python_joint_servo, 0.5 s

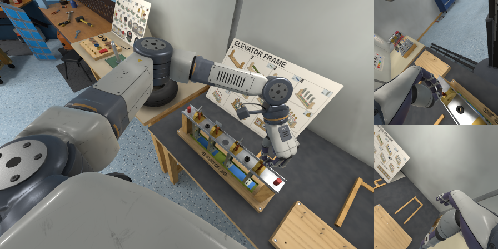R joints 117 90 -68 108 -86 102 -161, 392 -469 557, 0 0 -100, 100 0 0, 96, tips 15 -12 123, 21 106 124, 4 106 125, -13 107 122, -28 104 102. L joints 84 22 -96 92 117 -62 -62, 446 -38 229, 0 0 -100, 54 84 0, 0, tips 16 -41 123, 23 -58 125, 6 -54 123, -10 -42 58, -22 -42 53. Torso joints 860. Base. Camera 113 43 705, 51 34 -79, 56 -83 0
right.servo_j([2.040, 1.564, -1.179, 1.881, -1.506, 1.776, -2.818])
right.gripper.move(0.096)
right.move_thumb(0.015, -0.012, 0.123)
right.move_index(0.021, 0.106, 0.124)
right.move_middle(0.004, 0.106, 0.125)
right.move_ring(-0.013, 0.107, 0.122)
right.move_little(-0.028, 0.104, 0.102)
left.servo_j([1.475, 0.384, -1.668, 1.608, 2.041, -1.081, -1.083])
left.gripper.move(0.000)
left.move_thumb(0.016, -0.041, 0.123)
left.move_index(0.023, -0.058, 0.125)
left.move_middle(0.006, -0.054, 0.123)
left.move_ring(-0.010, -0.042, 0.058)
left.move_little(-0.022, -0.042, 0.053)
torso.move(0.860)
base.move(0.000, 0.000, 0.000)

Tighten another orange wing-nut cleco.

right.servo_j([2.040, 1.567, -1.179, 1.884, -1.505, 1.776, -2.817])
left.servo_j([1.479, 0.031, -1.676, 1.214, 2.070, -1.777, -2.099])
left.move_thumb(0.016, -0.048, 0.121)
left.move_index(0.022, -0.051, 0.123)
left.move_middle(0.006, -0.052, 0.123)
left.move_ring(-0.010, -0.043, 0.056)
left.move_little(-0.022, -0.042, 0.051)
